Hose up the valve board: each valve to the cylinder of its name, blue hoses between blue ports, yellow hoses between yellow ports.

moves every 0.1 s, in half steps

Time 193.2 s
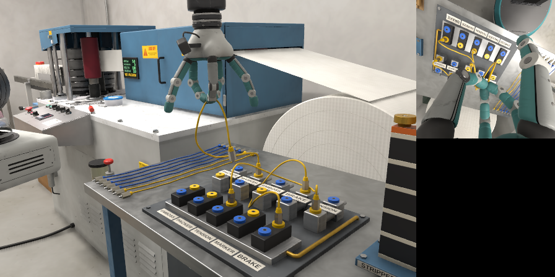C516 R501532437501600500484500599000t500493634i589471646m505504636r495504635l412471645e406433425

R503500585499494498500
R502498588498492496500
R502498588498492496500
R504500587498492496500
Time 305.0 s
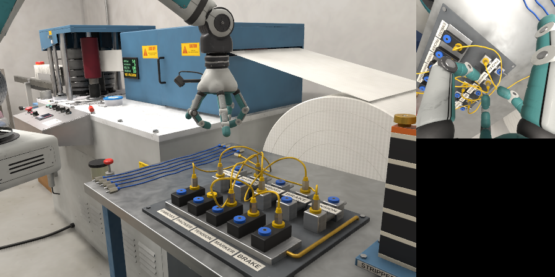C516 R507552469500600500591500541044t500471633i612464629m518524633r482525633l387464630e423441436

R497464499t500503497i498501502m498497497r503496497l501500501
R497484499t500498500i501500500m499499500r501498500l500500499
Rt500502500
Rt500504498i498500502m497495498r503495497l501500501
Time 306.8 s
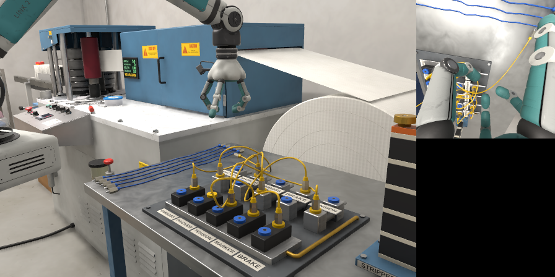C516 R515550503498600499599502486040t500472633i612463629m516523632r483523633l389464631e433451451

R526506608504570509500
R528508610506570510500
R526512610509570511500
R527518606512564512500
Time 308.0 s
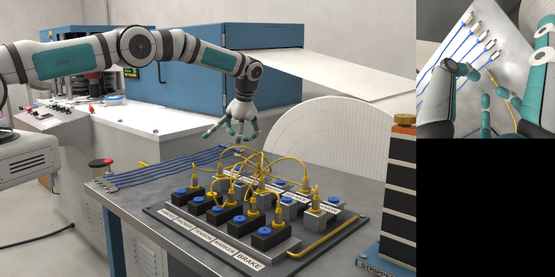C516 R525584546485597521552526419040t500472633i612463629m516523632r483523633l389464631e454502473

R499542498
R497520499
hold
hold
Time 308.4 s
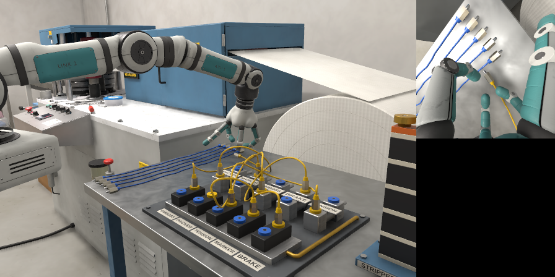C516 R525589546485597521552526419040t500472633i612463629m516523632r483523633l389464631e454505474

hold
R501520497
R501540497501498497500
R501538497
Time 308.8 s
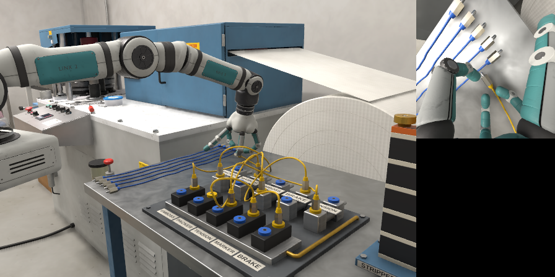C516 R525594546486597521553525419040t500472633i612463629m516523632r483523633l389464631e455508474

R499522498
R497514499
R497506499t500502500m499499500r501499500
R497502499t500505500m497496500r503496500
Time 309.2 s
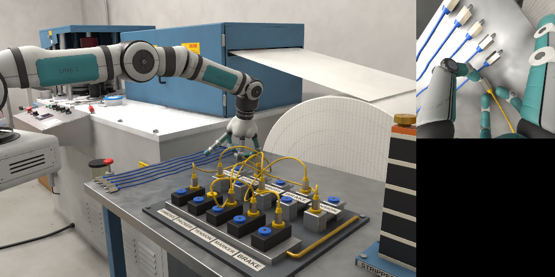C516 R526598546486597521554525419039t500472633i612463629m516522632r484522633l389464631e455511474

R499500498t500505500
R499500498t500505500m497496500r503496500
Rt500504500m497496500r503496500
R497500497t500504500m497496500r503496500
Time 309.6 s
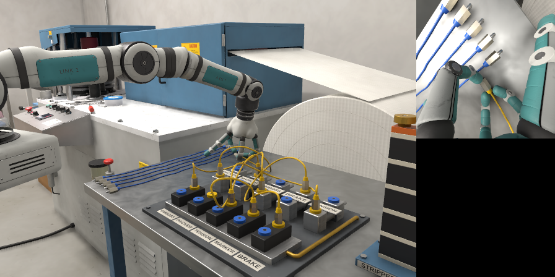C516 R526598546486597521553525419027t500478633i612463629m512518632r487518633l389464630e455511474

R497498497t500504500m497496500r503496500l499500499
R497490499t500499500m497496500r503496500
R497482499t500500499m500499499r501499499
R497466499t500502498i498500501m499499498r502499498l499500499
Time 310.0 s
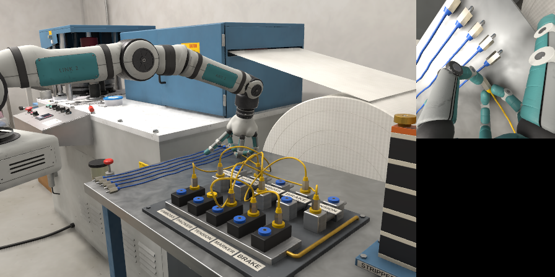C516 R525596546486597521553525419022t500479632i612463629m511514633r489514633l390464632e455510474

R499454498t500505497i494502505m498498497r503498497l502500501
R499454498t500505497m497497497r503497497l505501504
R497464497i494502505l506502505
R497478497t500504498i494502505m496496497r503496497l505502504
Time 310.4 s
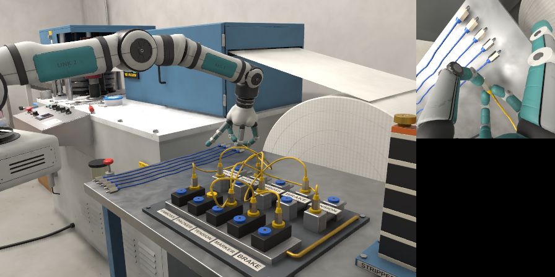C516 R526587546486597522553526419021t500482631i606465634m512515632r489514632l397466638e454504474

Ri494502505l503501502
Ri494502504r504497497l502501501
Ri494502504
Ri494502504
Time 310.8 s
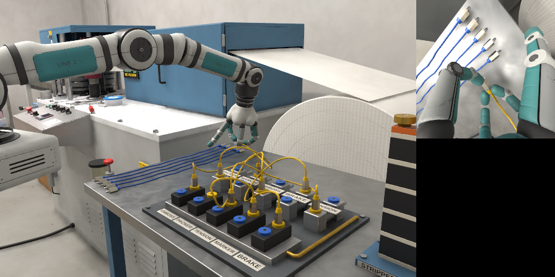C516 R526587546486597521553525419020t500482632i599468640m512514632r488514632l404469642e454503473

Ri493502504m496497497l497499498
R498494496t500504497i493502504
R495474489497494499500r505497497
R493450479497486497500i495502502
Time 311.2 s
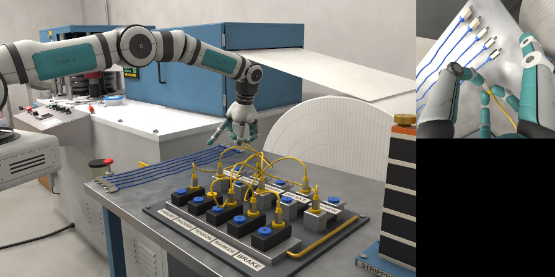C516 R525583545486597520556524421020t500482632i592470644m512514632r489514632l403468642e454502473

R491424467494474492500m495497497
R488406455491464489500i497501501
R485398448488456488500
R482400440487448484500
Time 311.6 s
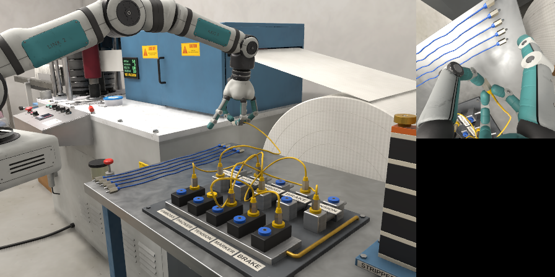C516 R523564535491599510579513440020t500482632i589471645m512514632r489514632l402468642e449483470

R479404429490442480500
R477412419491438478500
R476426410493436477500
R476440406496436476500
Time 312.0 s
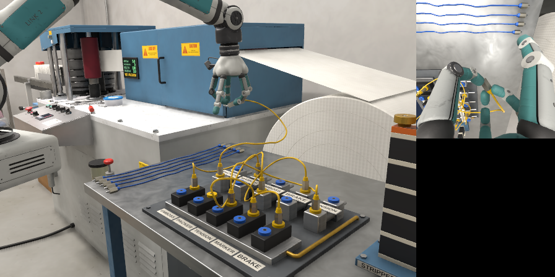C516 R519546516506600504598495483020t500482632i589471645m512514632r489514632l402468642e437458459

R476454400500434474500
R471466395503434475500
R473480399504438479500
R476488406507442480500
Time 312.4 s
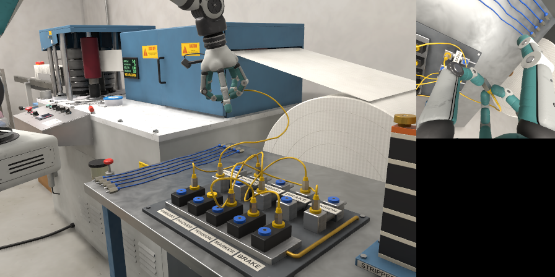C516 R513540494520597514592476530020t500482632i589471645m512514632r489514632l402468642e420441442

R479494413508448482500
R480498422509452485500
R483500427508456488500
R484500426508458488500m494497496r506498496
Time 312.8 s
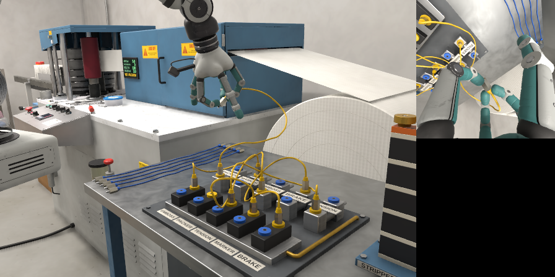C516 R510539478524593529573463558020t500482632i589471645m512514632r489514632l402468642e410435431

R483500427511458489500
R483504427511458491500
R484506426512458493500
R482514421512458493500
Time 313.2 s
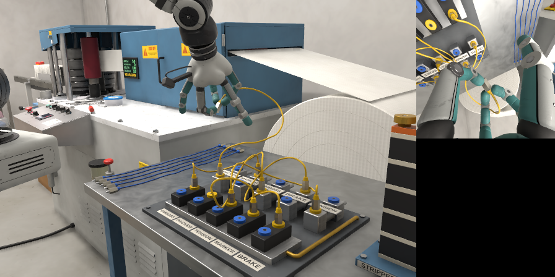C516 R506540462518588545549452573020t500482632i589471645m511515632r489514632l402468642e407434425

R481522413514454492500
R481536413515454494500
R482556416516456496500
R486568434514460496500
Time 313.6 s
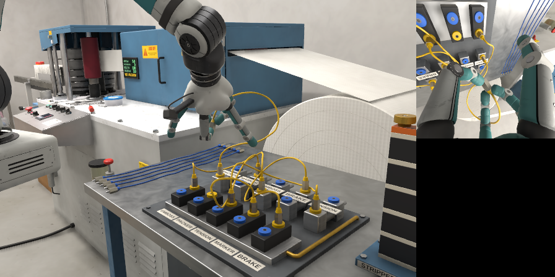C516 R502550443504581559520441578020t500482632i589471645m511514632r489514632l402468642e417437418

R492570460510468498500
R495564483506478500500
R498550494504488500500
R497530499
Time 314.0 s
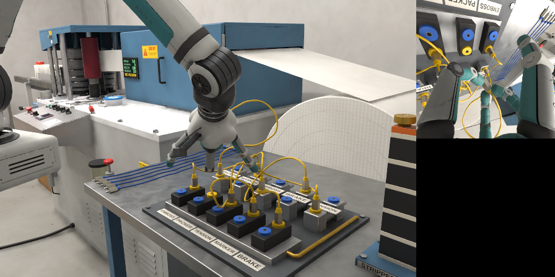C516 R501563440496577563509437577020t500482632i589471645m511514632r489514632l402468642e430444413

R498512501
R498502501499500498500
R498498501m493497496r507498497
hold
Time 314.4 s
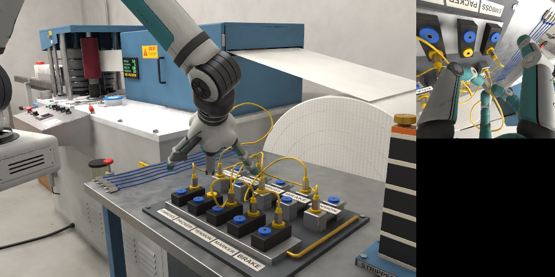C516 R501564440496577563508437577020t500482631i589471645m511515632r489514632l402468642e431445413

hold
R498498501
R499498503
hold
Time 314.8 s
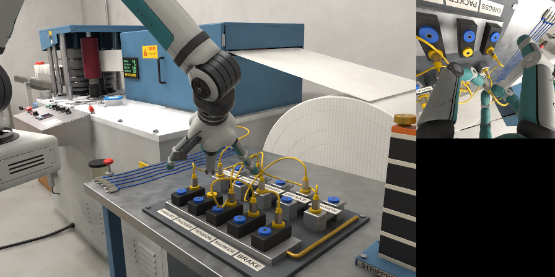C516 R501564440496577563509437577020t500482631i589471645m511515632r489515632l402468642e431444413

R498498501
hold
hold
R498498501
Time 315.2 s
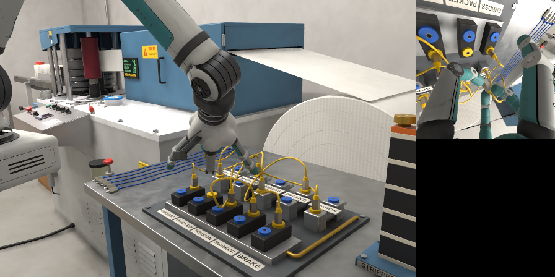C516 R501564440496577563509437577020t500482631i589471645m511515632r489515632l402468642e431444413

hold
hold
hold
hold
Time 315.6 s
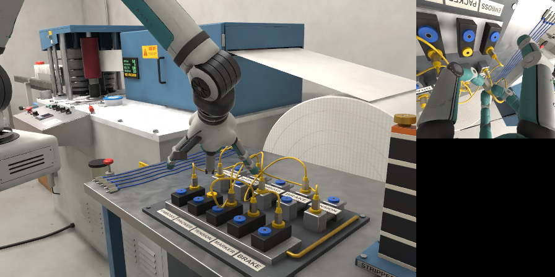C516 R501564440496577563509437577020t500482631i589471645m511515632r489515632l402468642e431444413

hold
hold
hold
hold
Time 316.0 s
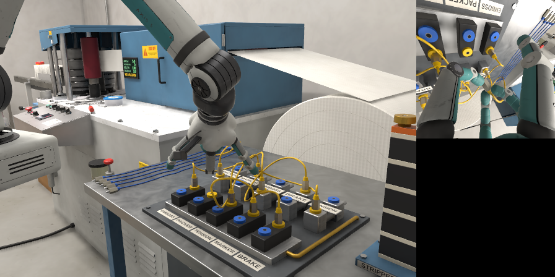C516 R501564440496577563509437577020t500482631i589471645m511515632r489515632l402468642e431444413

Rt500503498m492497495r508498496
hold
hold
R498518501500498500500
R500538500502498499500t500503499m493498496
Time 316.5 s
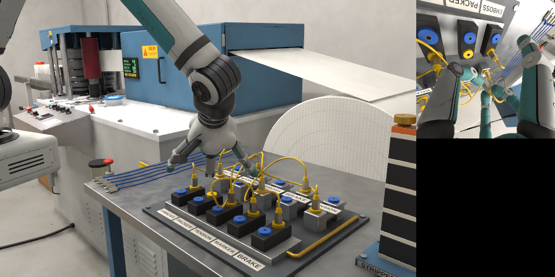C516 R501567440495577563508437577021t500482631i589471645m511515632r489515632l402468642e432445413

R500552500502498499500
R499558498
R497550499m492497495
R497536499t500502498
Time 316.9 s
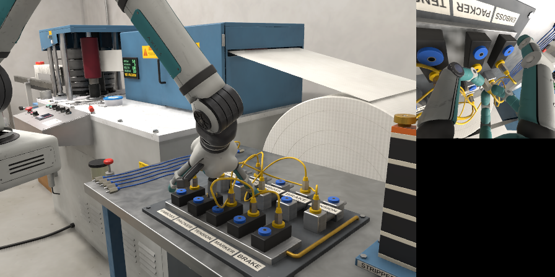C516 R501578440495577564507437577021t500482632i589471645m512515632r489515633l402468642e440451411

R497522499
R497514499m492498496
R497508499
R497504497
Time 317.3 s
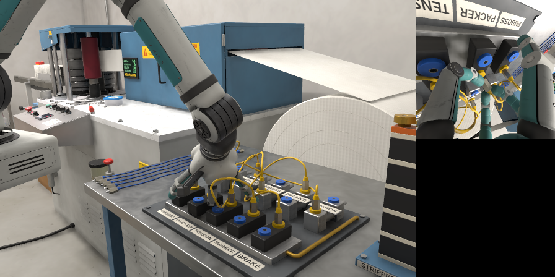C516 R501581439495577564507437577021t500482631i589471645m511515632r489515633l402468642e442453411

R498504496r507499497
R498504496t500502499
hold
R498504494r507497496
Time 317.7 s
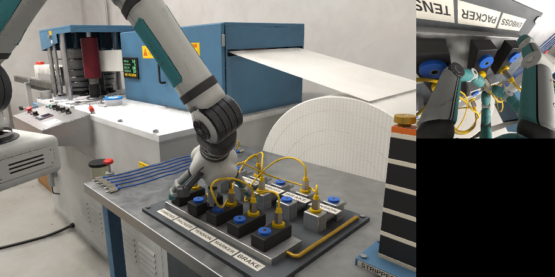C516 R501582439495577564507437577021t500484631i589471645m511517633r489517633l402468642e442453411

hold
R497504493t500499501
R497502493
R499502492
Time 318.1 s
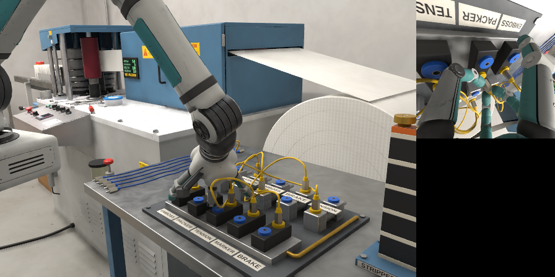C516 R501582439495577563507437577022t500484631i589471645m511518633r489518634l402468642e442453411

R499500492498500501500t500501498m497493496r503493496
R499498492496500500500
R498500494496500500500t500502498r504492496
R497502497496500502500
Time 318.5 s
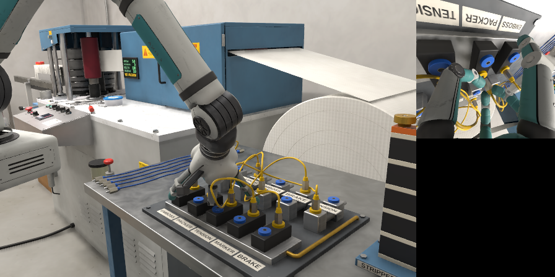C516 R501581438496579561507439579020t500485629i589471645m511516632r488516633l402468642e441452411

Rt500501500
Rm496495497
R500498500500500500500
hold
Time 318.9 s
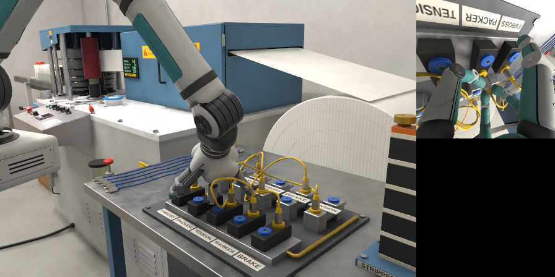C516 R501581438495579561507439579017t500486629i589471645m511514632r489513632l402468642e441452411

R497502499r504496497
hold
hold
hold
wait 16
